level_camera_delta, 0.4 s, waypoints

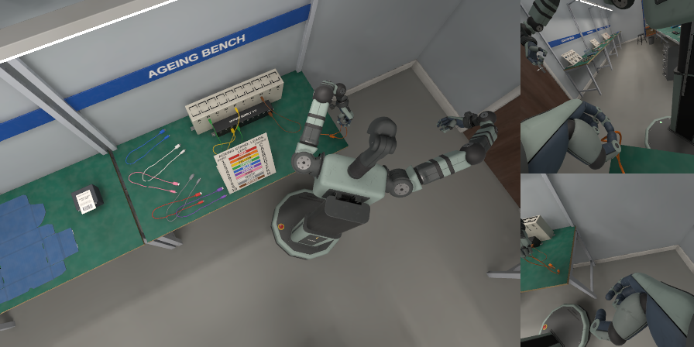R 928 1377 671, -71 60 -38, 0 54 84, 10, tips 14 23 91, 14 55 91, 6 37 62, -8 34 56. L 481 1496 743, -20 89 -41, -90 0 43, 0, tips 15 -30 91, 17 -40 91, 6 -38 53, -8 -36 47. Base. Camera 2523, 2 95 30, 100 -2 0

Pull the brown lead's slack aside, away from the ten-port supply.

R500500500500500500501t500499500i500500500m500500500r500500500 L458594455500507500501t500494497i500505496m500500499r500501501 B500500500
